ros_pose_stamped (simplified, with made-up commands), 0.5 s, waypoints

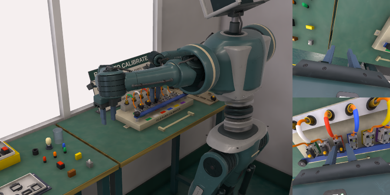R 439 -5 80, 1 0 -100, 0 -100 0, 29. L 365 358 126, 0 0 -100, 2 -100 0, 40. Base. Camera -692 1211 849, 64 -65 -42, -71 -70 0
right_pose: {position: {x: 0.4392, y: -0.0052, z: 0.0798}, orientation: {x: 1.000, y: 0.001, z: 0.005, w: 0.000}}
right_gripper: {position: 0.0287}
left_pose: {position: {x: 0.3646, y: 0.3580, z: 0.1261}, orientation: {x: 1.000, y: 0.009, z: 0.002, w: 0.001}}
left_gripper: {position: 0.0401}
base: {forward: 0.0000, left: 0.0000, turn_left: 0.000}

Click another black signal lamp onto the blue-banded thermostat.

right_pose: {position: {x: 0.4396, y: -0.0062, z: 0.0992}, orientation: {x: 1.000, y: 0.001, z: 0.004, w: 0.000}}
left_pose: {position: {x: 0.3645, y: 0.3581, z: 0.1259}, orientation: {x: 1.000, y: 0.009, z: 0.002, w: 0.001}}
